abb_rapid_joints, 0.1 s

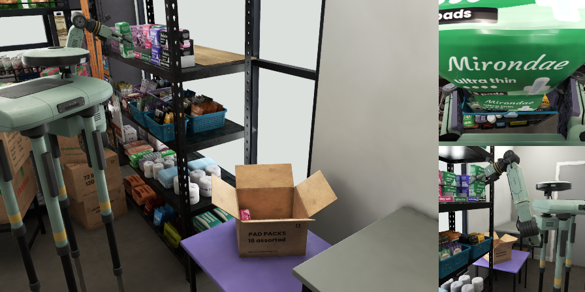R joints -66 110 18 83 74 98 -10, 634 93 1402, 74 -48 -47, -54 -84 1, 87. Torso joints 601. Base. Camera -864 -1234 1641, 81 43 -40, 46 -89 -2
MoveAbsJ [-66.1,110.1,18.1,83.2,73.7,97.6,-10.0], vmax, fine, tool0;
g_MoveTo 86.6;
Set_torso [601.5];
Set_base [0.0,0.0,0.0];

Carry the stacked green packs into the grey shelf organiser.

MoveAbsJ [-66.8,111.8,19.4,80.4,76.0,97.0,-9.1], vmax, fine, tool0;
g_MoveTo 85.3;
Set_base [0.0,-0.1,0.0];
